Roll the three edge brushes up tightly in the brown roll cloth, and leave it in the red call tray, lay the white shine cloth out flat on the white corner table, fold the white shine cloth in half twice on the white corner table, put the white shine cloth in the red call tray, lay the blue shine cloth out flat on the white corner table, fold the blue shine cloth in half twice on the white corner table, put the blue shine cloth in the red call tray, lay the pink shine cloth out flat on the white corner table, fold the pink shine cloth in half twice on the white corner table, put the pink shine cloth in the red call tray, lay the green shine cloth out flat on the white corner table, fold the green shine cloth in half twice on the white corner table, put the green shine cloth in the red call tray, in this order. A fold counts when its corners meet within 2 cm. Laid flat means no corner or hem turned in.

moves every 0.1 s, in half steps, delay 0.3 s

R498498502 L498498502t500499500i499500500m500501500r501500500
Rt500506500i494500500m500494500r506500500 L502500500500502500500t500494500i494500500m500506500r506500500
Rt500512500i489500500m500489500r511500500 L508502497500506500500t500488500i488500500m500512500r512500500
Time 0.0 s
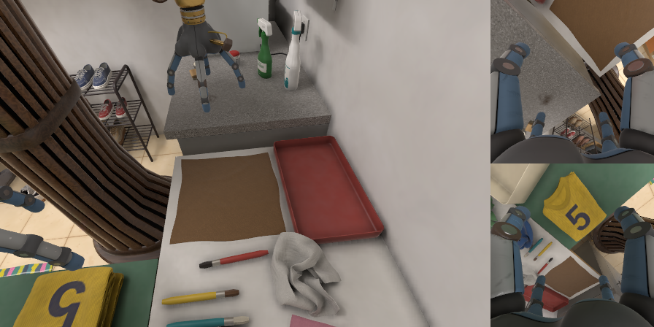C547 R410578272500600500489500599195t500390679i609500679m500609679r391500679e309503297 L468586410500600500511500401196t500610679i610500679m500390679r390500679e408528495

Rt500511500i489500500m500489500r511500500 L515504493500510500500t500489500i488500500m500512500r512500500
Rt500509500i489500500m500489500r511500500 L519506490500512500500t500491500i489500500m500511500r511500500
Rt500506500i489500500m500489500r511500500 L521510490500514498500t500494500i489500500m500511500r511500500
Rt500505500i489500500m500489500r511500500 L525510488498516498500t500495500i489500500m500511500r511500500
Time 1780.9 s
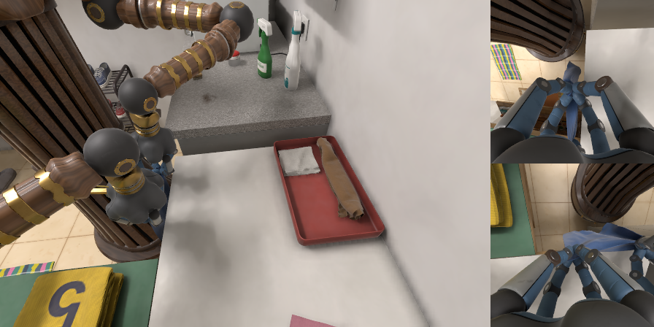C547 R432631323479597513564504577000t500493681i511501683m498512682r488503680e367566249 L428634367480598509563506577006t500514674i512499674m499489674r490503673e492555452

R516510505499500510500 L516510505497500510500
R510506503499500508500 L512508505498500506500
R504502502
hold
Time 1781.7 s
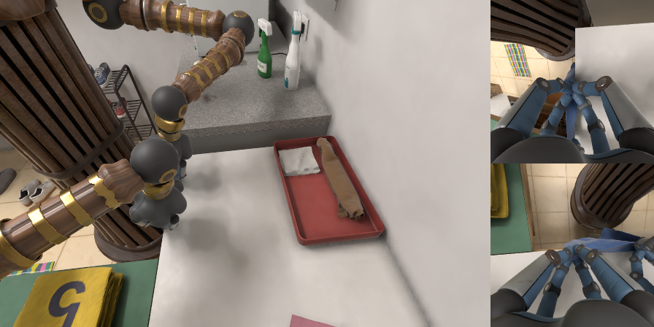C547 R437635324468594512563511577000t500493681i511501683m498512682r488503680e377567252 L433637367470595506562515577006t500514674i512499674m499489674r490503673e492562460

hold
hold
hold
Le502488498
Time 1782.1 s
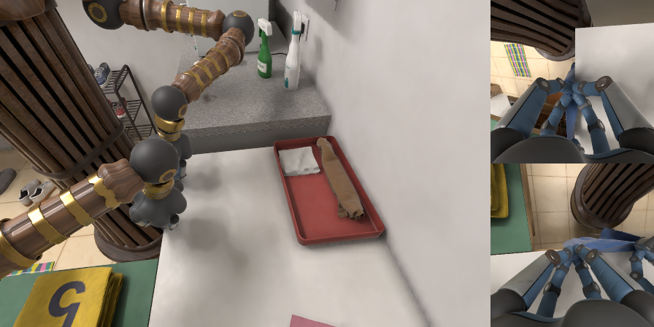C547 R437635324468594512563511577000t500493681i511501683m498512682r488503680e377567252 L433637367470595506562515577006t500514674i512499674m499489674r490503673e492562460

Le506462496
Le505450490
Le505446492
Le503442490
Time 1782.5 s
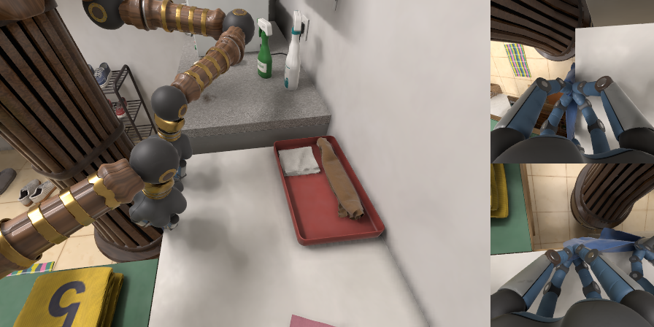C547 R437635324468594512563511577000t500493681i511501683m498512682r488503680e377567252 L433637367470595506562515577006t500514674i512499674m499489674r490503673e492557459

Le501444488
L500498502e499450488
Le500472494
R500498502
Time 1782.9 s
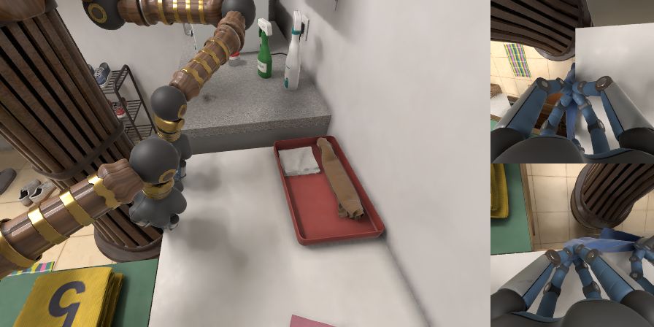C547 R437635324468594512563511577000t500493681i511501683m498512682r488503680e377567252 L433637367470595506562514577006t500514674i512499674m499489674r490503673e493544456

hold
hold
hold
hold
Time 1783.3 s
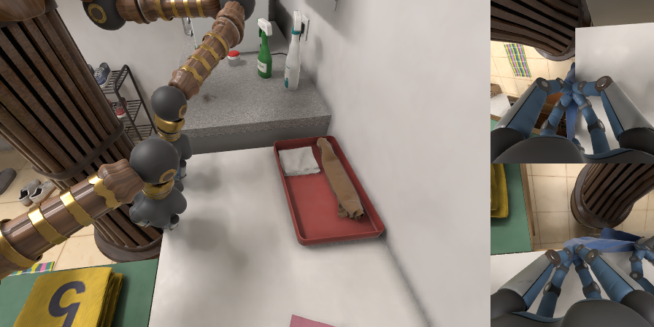C547 R437635324468594512563511577000t500493681i511501683m498512682r488503680e377567252 L433637367470595506562515577006t500514674i512499674m499489674r490503673e493541455

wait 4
R504500502498500504500e520484504 L506500504498500504500
R512502503499500508500e535474507 L514502505499500508500
R520504504499500512500e547472512 L521504506499500512500
R524506502497502514500e556474518 L525506506497498514500
